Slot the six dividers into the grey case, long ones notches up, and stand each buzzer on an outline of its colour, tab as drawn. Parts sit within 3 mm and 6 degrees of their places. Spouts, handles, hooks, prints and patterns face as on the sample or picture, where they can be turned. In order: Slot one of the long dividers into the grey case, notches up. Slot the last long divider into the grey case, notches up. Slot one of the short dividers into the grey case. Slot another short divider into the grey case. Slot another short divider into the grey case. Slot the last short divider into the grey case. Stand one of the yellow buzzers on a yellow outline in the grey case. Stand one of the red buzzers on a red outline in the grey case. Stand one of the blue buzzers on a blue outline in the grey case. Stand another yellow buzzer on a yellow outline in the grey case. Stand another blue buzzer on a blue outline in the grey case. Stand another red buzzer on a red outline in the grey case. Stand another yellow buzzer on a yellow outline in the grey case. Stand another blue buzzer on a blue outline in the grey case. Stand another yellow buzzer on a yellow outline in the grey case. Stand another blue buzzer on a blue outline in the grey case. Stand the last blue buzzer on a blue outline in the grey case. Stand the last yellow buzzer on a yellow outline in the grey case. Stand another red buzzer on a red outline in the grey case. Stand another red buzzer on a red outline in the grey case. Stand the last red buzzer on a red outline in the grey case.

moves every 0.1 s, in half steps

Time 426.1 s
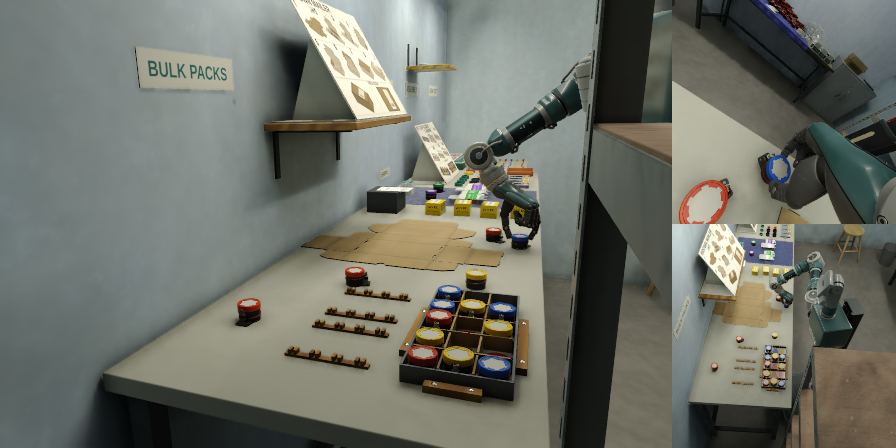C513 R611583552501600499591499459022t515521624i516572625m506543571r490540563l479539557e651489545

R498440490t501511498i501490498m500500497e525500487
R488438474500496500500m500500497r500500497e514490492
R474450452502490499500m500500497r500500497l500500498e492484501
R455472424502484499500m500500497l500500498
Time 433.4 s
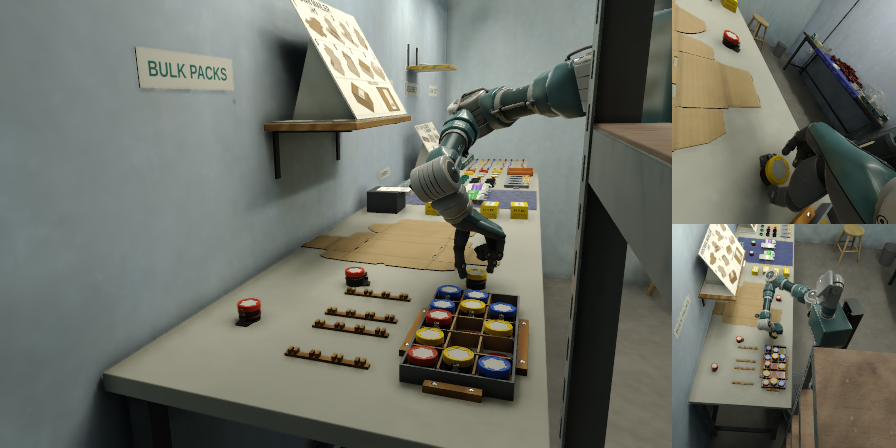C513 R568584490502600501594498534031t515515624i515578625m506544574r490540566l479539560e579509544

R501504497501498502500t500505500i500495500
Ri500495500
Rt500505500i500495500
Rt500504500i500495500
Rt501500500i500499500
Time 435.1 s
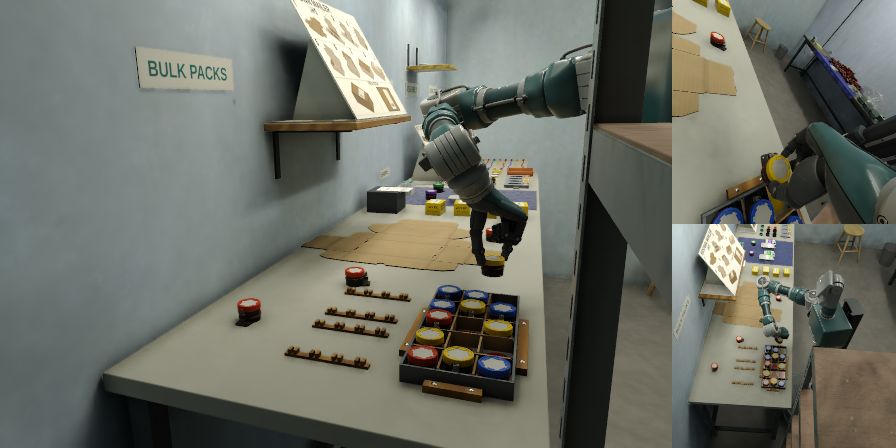C513 R569570466501600502592499539022t515521625i515572625m506544565r490540558l479540552e560508532

R510510410500496500500
R508516439r499501499l500501499
R506514469
R501510488
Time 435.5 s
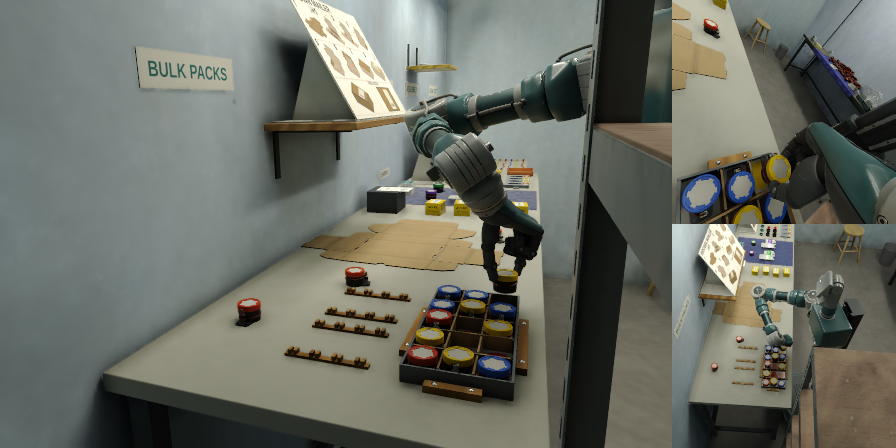C513 R570572455501600502592498540022t515521624i515572625m506545563r490541557l478541551e550513519

Rr500502499l500501499
hold
hold
R501512497
R501522497499500498500
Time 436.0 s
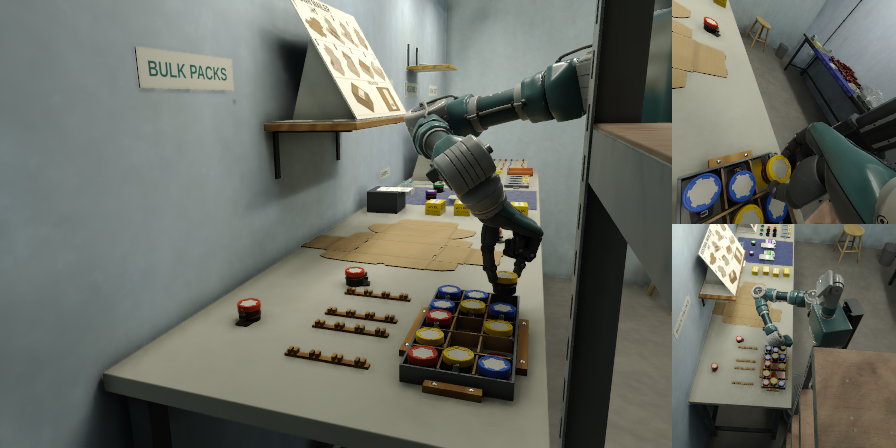C513 R570574455501600502592499540022t515521624i515572625m506545563r490543556l478542551e550514519

R503528497
R501528497
R504528498500498500500
R502524499
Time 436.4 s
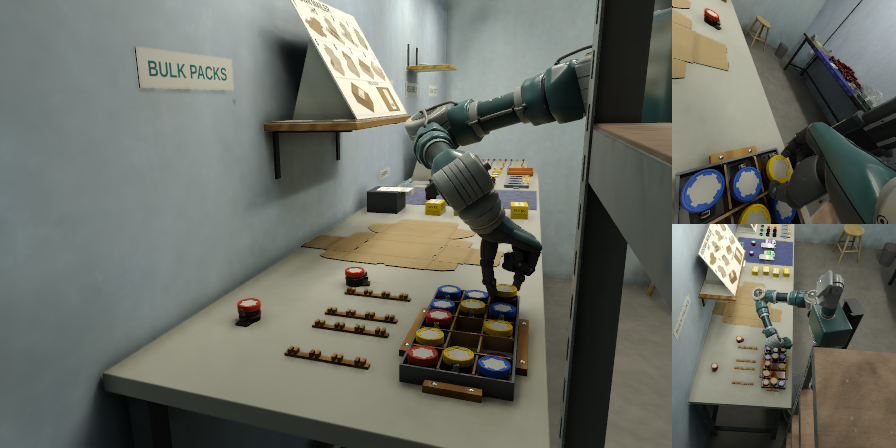C513 R570580455502600501591498540022t515521624i515572625m506545563r490543556l478542551e550518519

R502518499
R501510497
R501504497
hold
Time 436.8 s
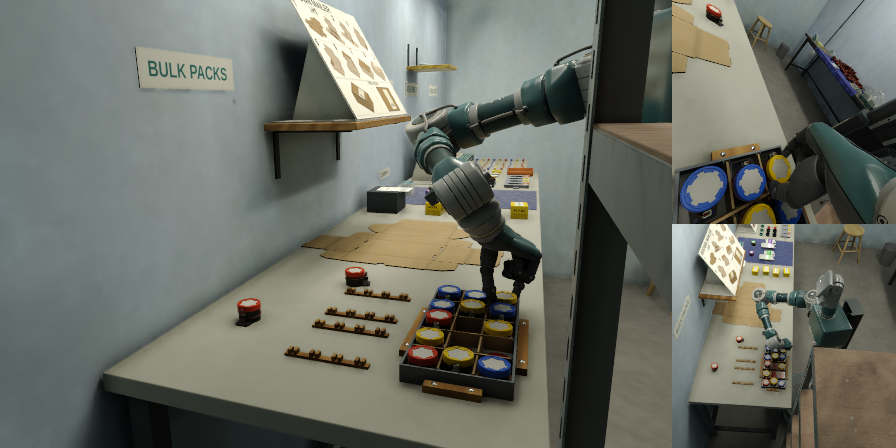C513 R570582455502600501591498541022t515521624i515572625m506545563r490543556l478542551e551519518

hold
Rt500507499i501493499
R502500499500498500500t500502500i500498500
R502500499500500500500t500499500i500501500
Rt500499500i500501500
Rt500498500i500502500
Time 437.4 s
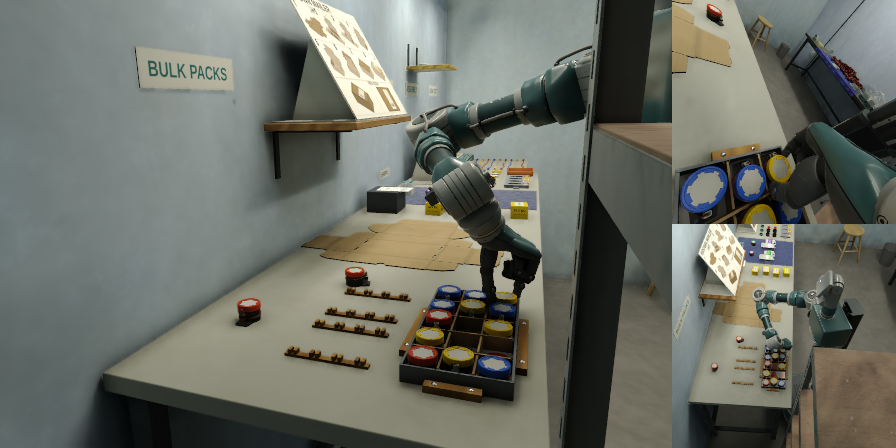C513 R570582455502600501591498541024t514520625i515574626m506545563r490543556l478542551e551519519

R501498497t500497500i500502500
R501490497t500494500i500505500m500499502r500499502l500499501
R502480499t501493500m500499506r500498504l500499503
R507462515501504502500t500497500i500503500r500499503l501498506
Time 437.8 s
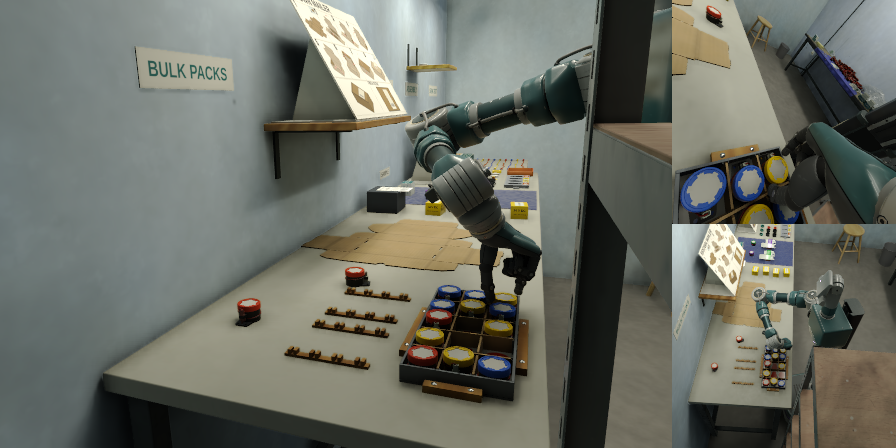C513 R570580455502600501591498541031t515515624i515578626m506544565r490542558l478541552e551518519

R512452536500508500500m500500506r500499506l500500504
R521462572500514500500t500501500m500500506r500499505l500500502
R530480601500520500500r500500504l500500502
R535492620500522500500m500500503r500500502
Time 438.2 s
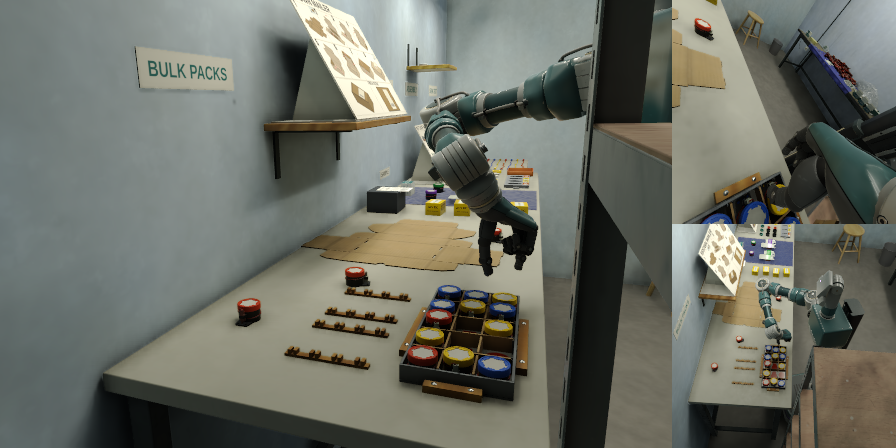C513 R573573466502600501594498534032t515515624i515579626m506544572r490540563l478540556e564511534

R536496629500524500500r500500502
R536498629502524499500m500500501l500500502
R538498628502524499500
R538500628502524499500r500500501
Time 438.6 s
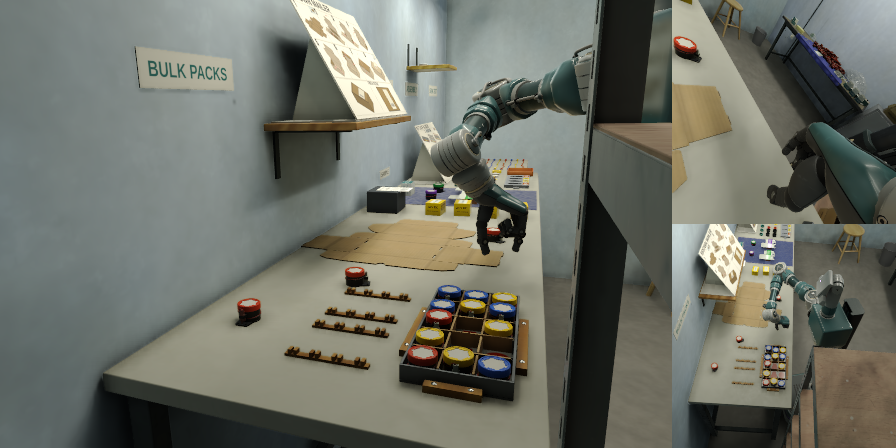C513 R581573496502600499599498515031t515515624i515579626m506544574r490540565l478540558e599502551

R537500630503526501500l501500501
R538498632503526501500
R538498632502524499500l501499501e620470490
R537500630502524499500e601482485
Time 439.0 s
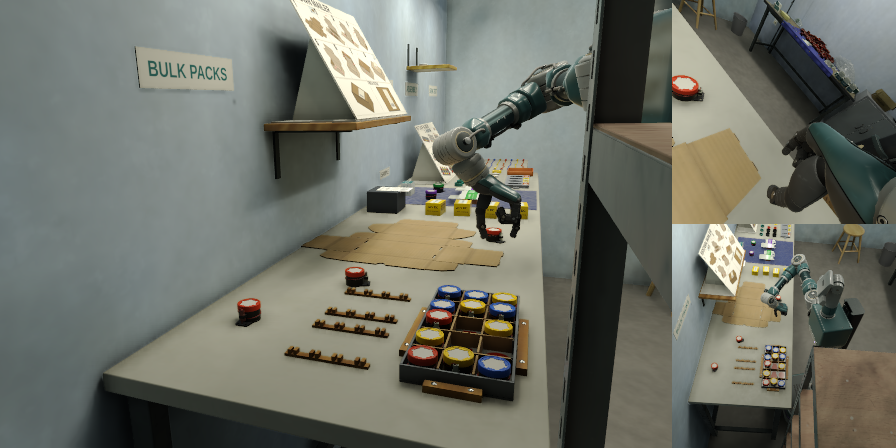C513 R588573524501600499600498497032t515515624i515579626m506544574r490540566l479540559e629494552

R536500629502524499500
R537498630503524501500
R535498631503524501500
R534500629502524499500e519496494
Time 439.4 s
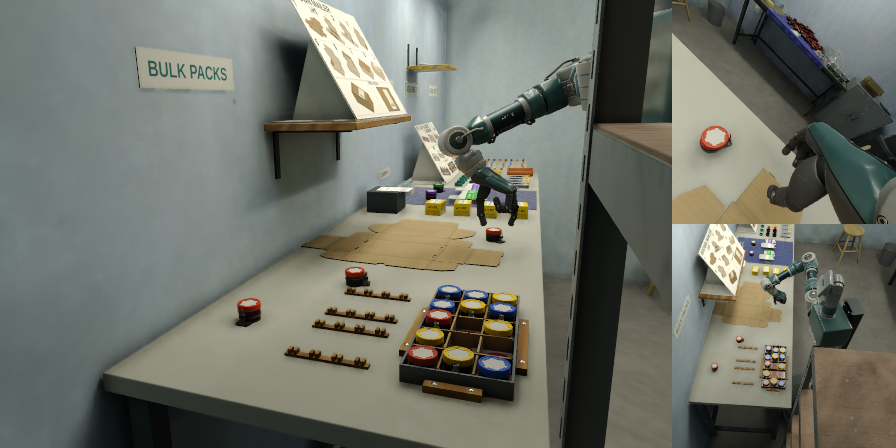C513 R596573551501600499598499479032t515515624i515579626m506544574r490540566l479539560e643491548

R531502622502524499500e502502499
R526512600502520499500e491506504
R518520573504514500500e479504507
R507520541e479504507
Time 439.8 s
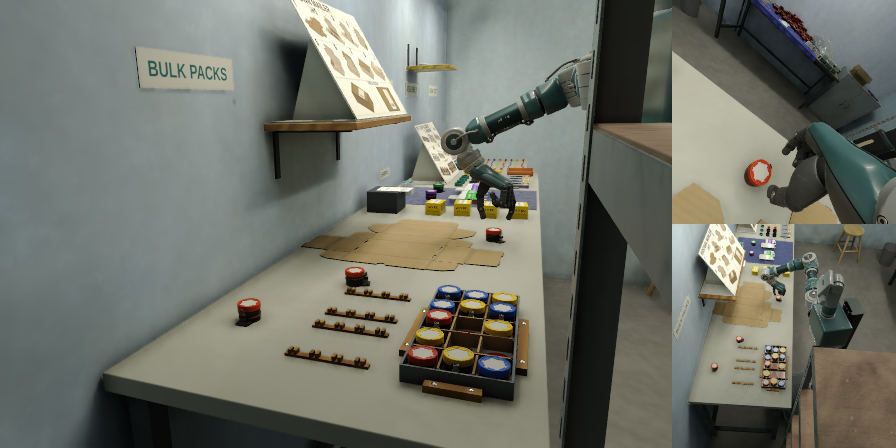C513 R601575571501600498594498466032t515515624i515579626m506544574r490540566l479539560e642492549

R502514514502502499500e487508506
R500506500e492502501
Re495500502
hold
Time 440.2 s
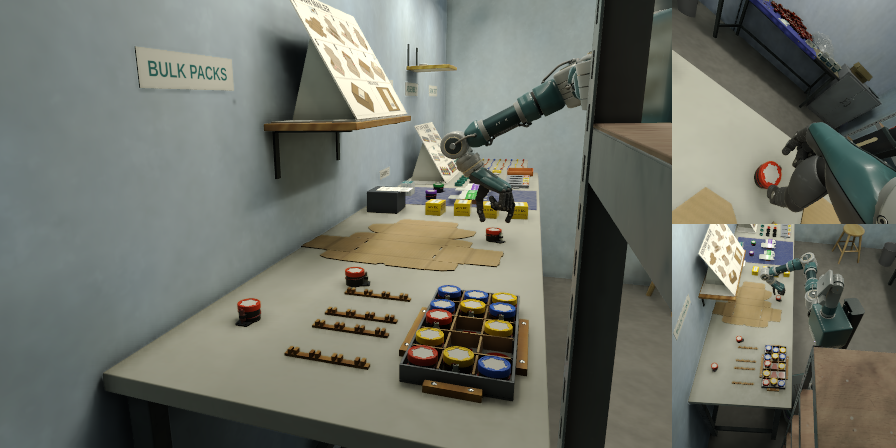C513 R602577575501600499593499464032t515515624i515579626m506544574r490540566l479539560e641492549

R499500498
R499502498
R499508498
R498514496
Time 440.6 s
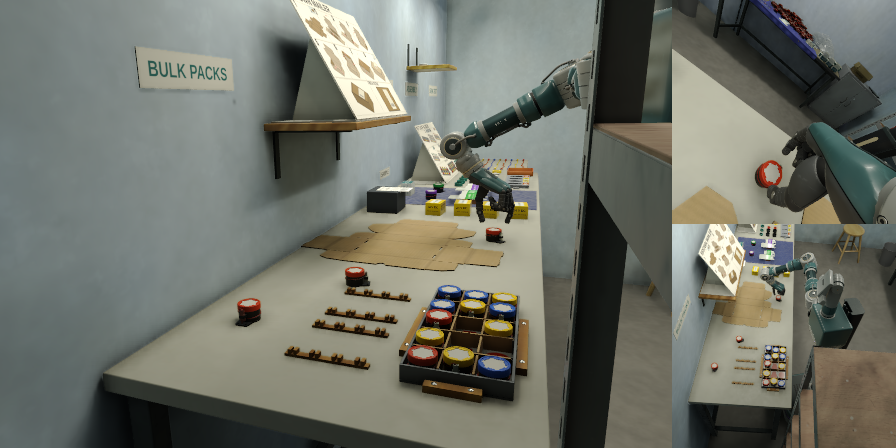C513 R602578575501600499593499464032t515515624i515579626m506544574r490540566l479539560e640492549

R498520496
R497520497500502500500
R499518498
R501516497
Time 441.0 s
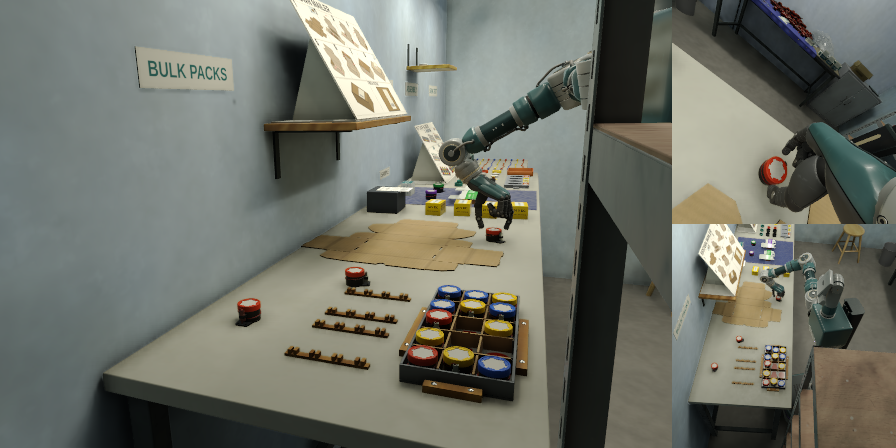C513 R601582575501600499593498464032t515515624i515579626m506544574r490540566l479539560e638493550

R501512497
R499508498t500503500i500496500
Rt500505500i500494500
R501500497500498500500t500505500i500494500
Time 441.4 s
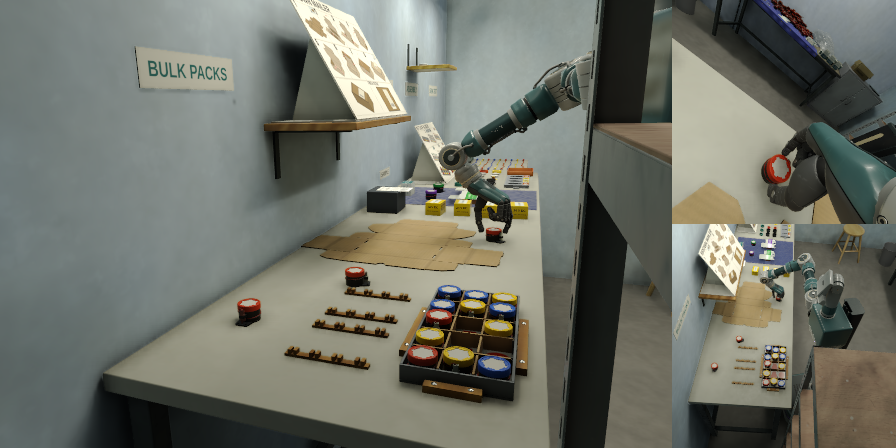C513 R601585575501600499593498464028t515517625i515576626m506544574r490540566l479539560e636493550

Rt500505500i500493500
Rt500504500i500493500
Rt500502499i500496499
Rt501507499i501492498m500500499r500500498l500500499
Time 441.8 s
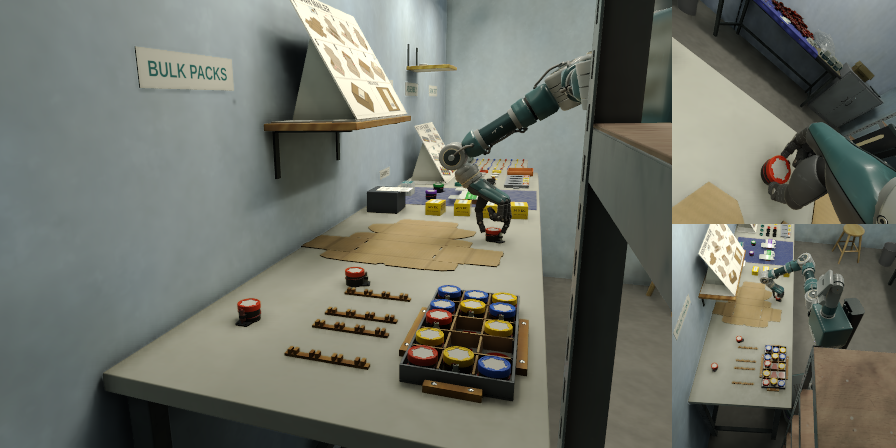C513 R601585575501600499593498464024t515519624i515571626m506544574r490540566l479539560e637493550

Rt501513497i502487496m500500497r500500497l500500497
Rt501516497i502486497l501500497
R499498498t501516497i502486497m500500497r500500497
Rm500500497r500500497l501501497
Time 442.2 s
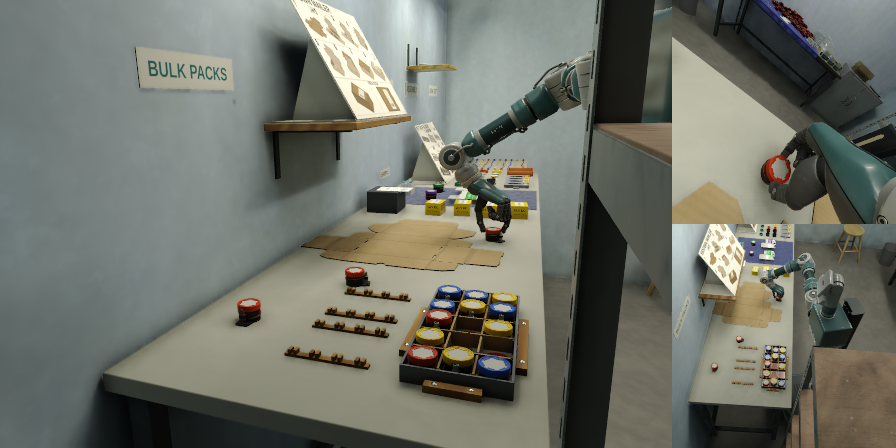C513 R601585575501600499593498464022t515520624i515571625m507544571r490540563l479539557e637493550

Rm500500497
Rm500500497r500500497
Rm500500497r500500497l500500498
hold
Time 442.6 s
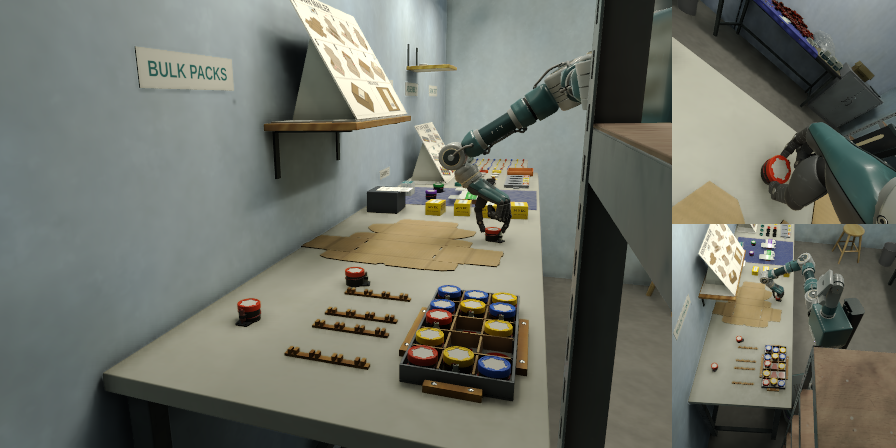C513 R601585575501600499593498464022t515520624i515570625m507544567r490540560l479540554e637493550

R501494497t501513498i501487497m500500497r500501497l500500498
R501486497t501512498i501488497m500500497l500501498
R500468496i501489498
R499444494t501511498m500501498r499501499
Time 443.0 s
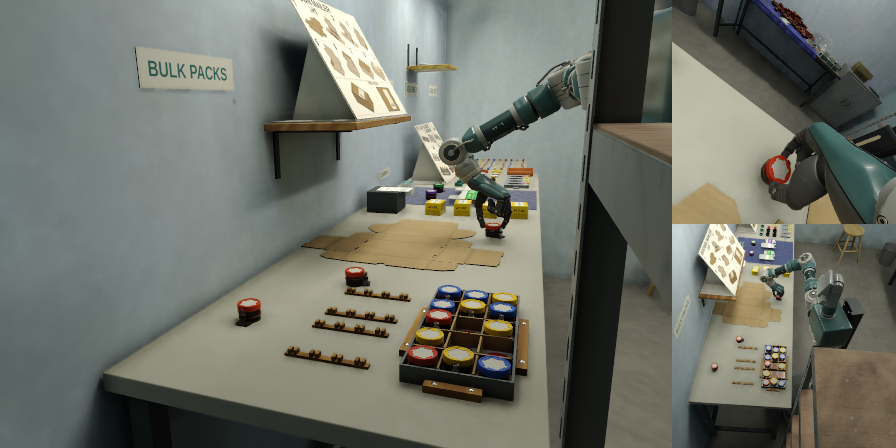C513 R601580574501600499593498464023t515520624i515571625m507544564r490541557l479541552e638493550

R494436481500492500500i501490498l500501499
R486444460500482500500r499501499
R474464428500470500500t501510498r500502499e515502495
R461484399500458500500e500506500
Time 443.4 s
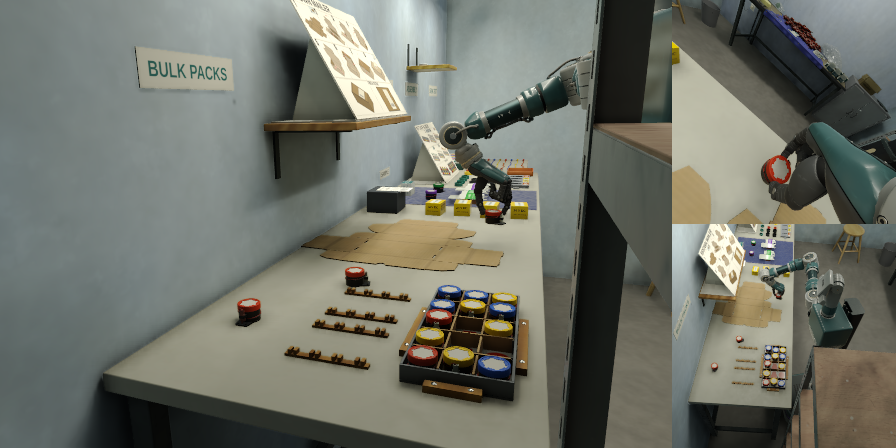C513 R597570564501600500598499480023t515520624i515571625m507545563r490543556l478542551e643491548

R455496382500450500500e481508506
R453500376499446498500
R452500375500446500500
R451500373500446500500
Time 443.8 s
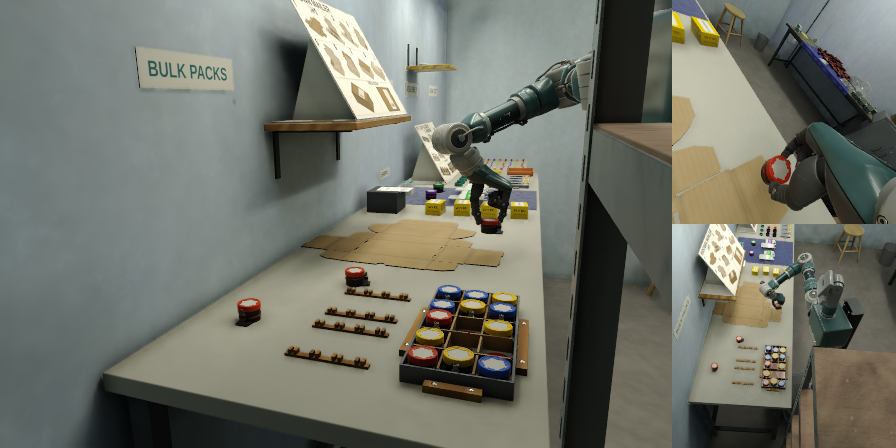C513 R589570542501600501599499514023t515520624i515571625m507545563r490543556l478542551e636493550

R453500372499446498500
R451500373499446498500
R452500375498446501500
R454500374498446501500e347536488
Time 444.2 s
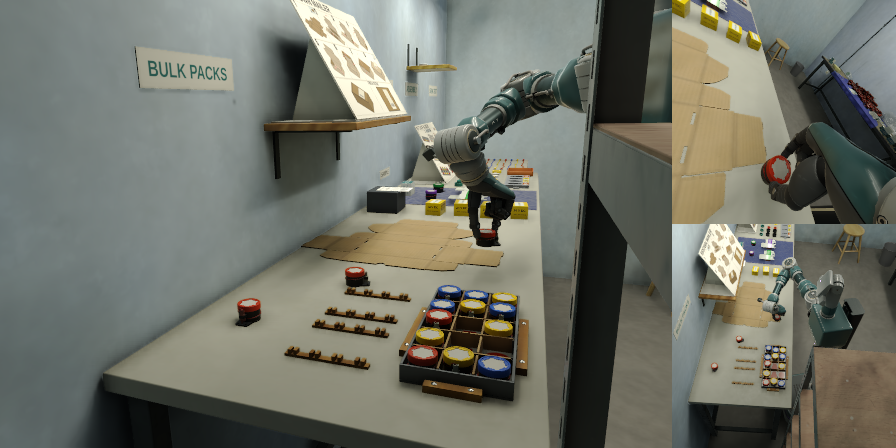C513 R578570512501600502583498555023t515520624i515571625m507545563r490543556l478542551e611499553

R455502371497446499500e325528467
R452500370497446499500e305506439
R452500370498446501500e302482412
R455498371500446500500e310470380
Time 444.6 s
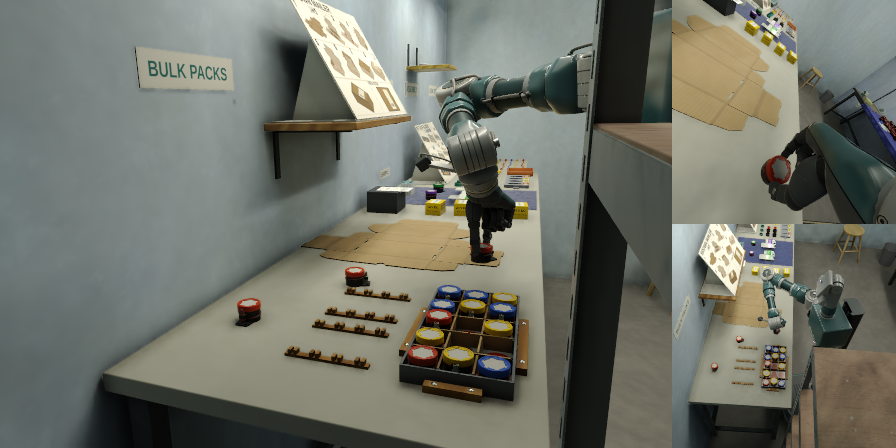C513 R568570486501600502556498583023t515520624i515571625m507545563r490543556l478542551e570501540

R456500373500446500500e329454355
R456500373498446501500
R456498373498446501500e390438328
R458500372499446498500e415448336
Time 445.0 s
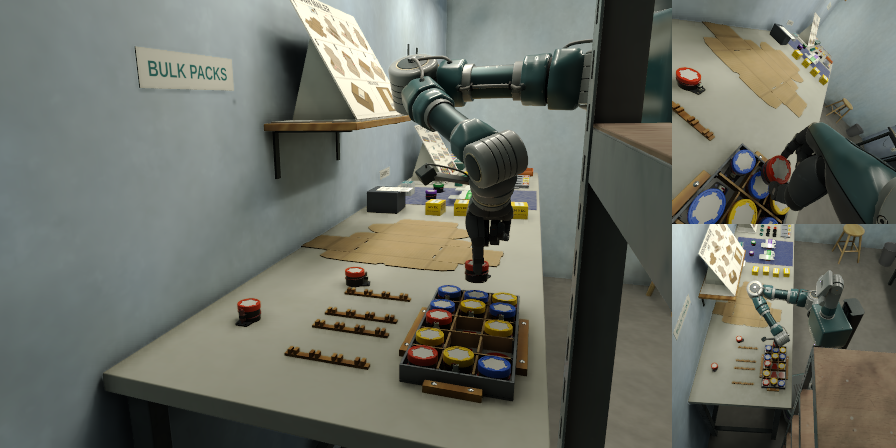C513 R558570460500600503520497598023t515520624i515571625m507545563r490543556l478542551e539493507

R454498374500446500500e445476354
R457500377497446499500e467500374
R463504394498452501500e480500393
R474510418500464500500e489506422
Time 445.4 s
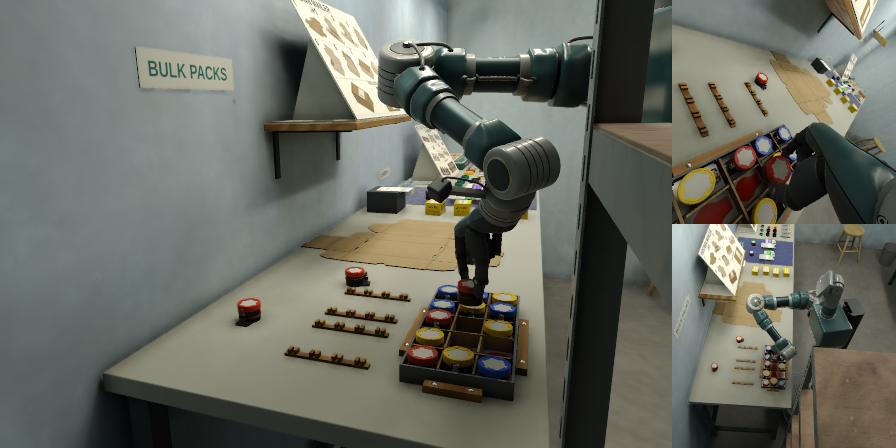C513 R550571436500600503484497599023t515520624i515571625m507545563r490543556l478542551e530489479

R482514446498478501500
R491512475498490501500
R499508494
hold
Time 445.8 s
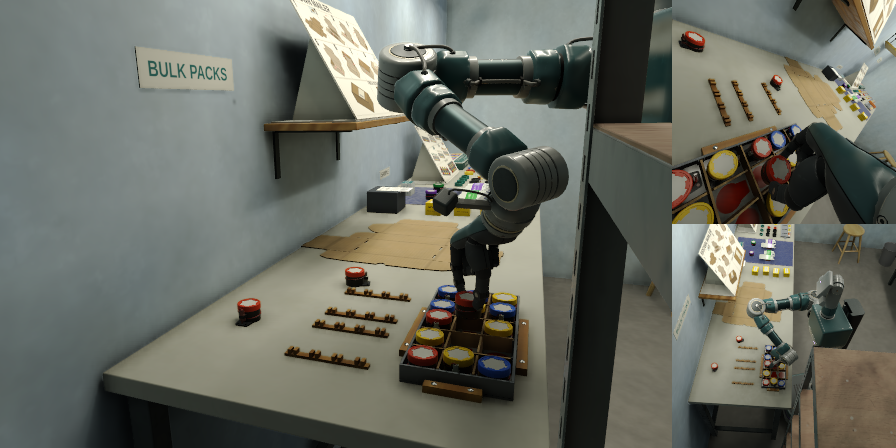C513 R548573431500600503477497597023t515520624i515571625m507545563r490543556l478542551e530491472

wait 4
R502500499
hold
hold
R502512499
R503522501
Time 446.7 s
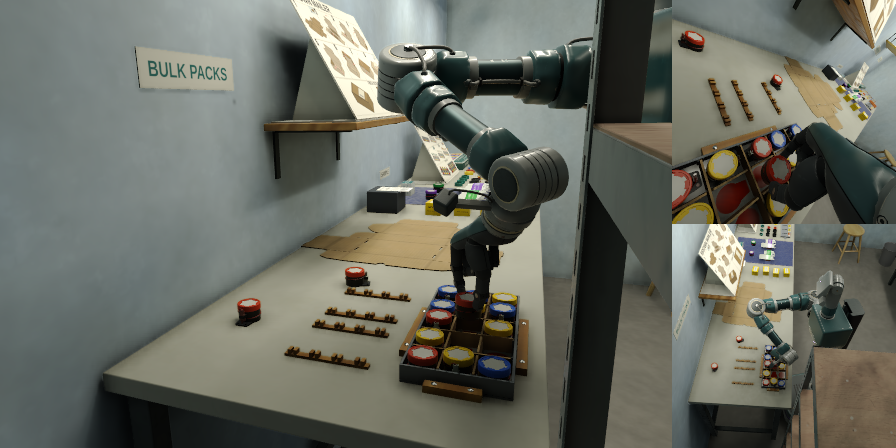C513 R548574432499600502477498597023t515520624i515571625m507545563r490543556l478542551e530492472

R503528501501502502500
R503528501
R502528499
R502524499
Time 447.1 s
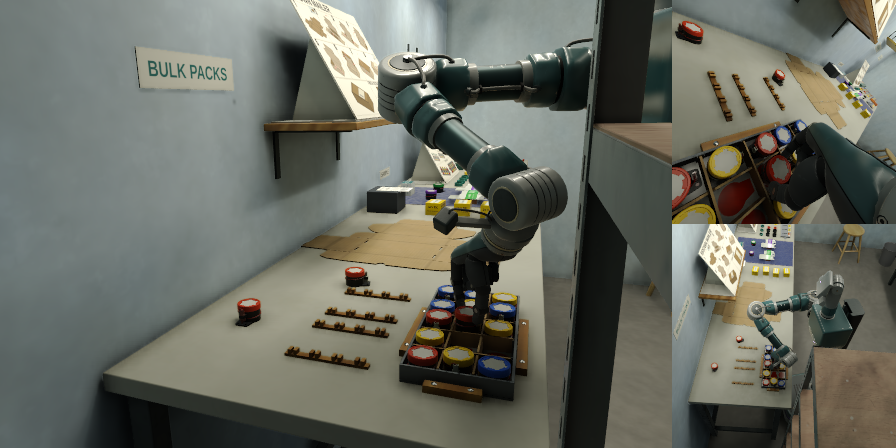C513 R548580432499600503478497598023t515520624i515571625m507545563r490543556l478542551e530496471

R501516497
R501510497
R502506499
hold
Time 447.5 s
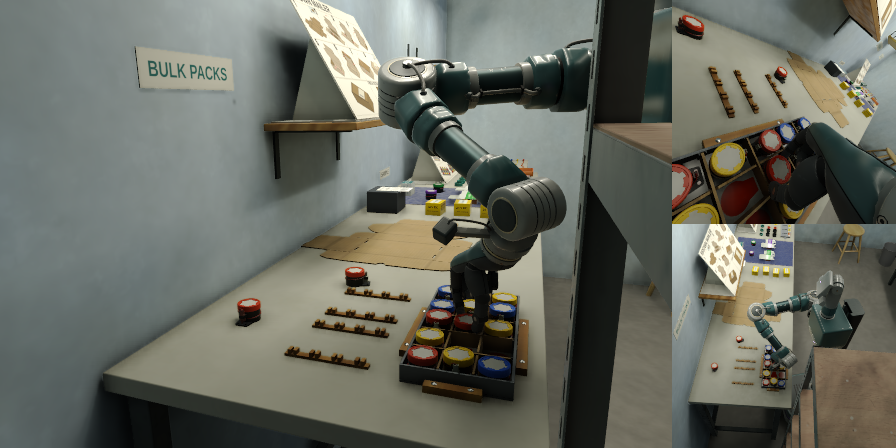C513 R548582432499600503478497598023t515520624i515571625m507545563r490543556l478542551e530497471

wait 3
R502500499500502500500
hold
hold
Rt500505499i501495499
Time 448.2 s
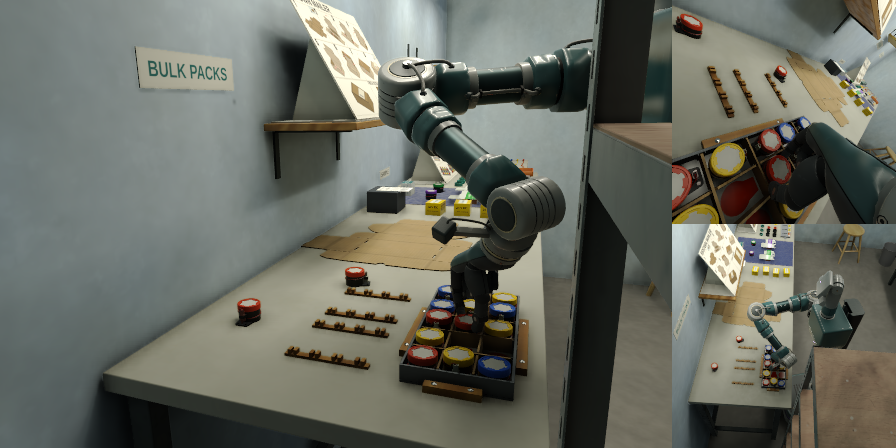C513 R548583432499600502479498598023t515520624i515571625m507545563r490543556l478542551e530497471

R499500498500498500500t500501500i500499500
Rt500499500i500501500
R502500499500502500500t500498500i500502500
R502500499502502499500t500498500i500502500
